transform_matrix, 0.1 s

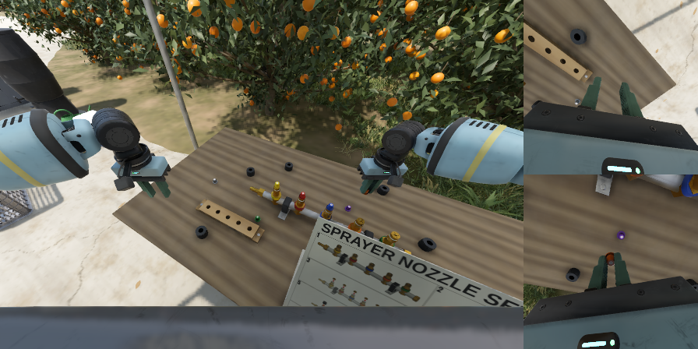R 525 -357 111, 1 0 -100, 1 100 0, 14. L 466 300 168, 0 0 -100, 1 100 0, 34. Base. Camera 150 0 572, 69 0 -72, 0 -100 0
right matrix: -1.000 0.008 0.008 0.525 0.008 1.000 -0.001 -0.357 -0.008 -0.001 -1.000 0.111; gripper: 0.014
left matrix: -1.000 0.010 -0.002 0.466 0.010 1.000 0.003 0.300 0.002 0.003 -1.000 0.168; gripper: 0.034
base: 0.000 0.000 0.000

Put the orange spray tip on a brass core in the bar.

right matrix: -1.000 0.008 0.002 0.487 0.008 1.000 0.001 -0.336 -0.002 0.001 -1.000 0.134; gripper: 0.000
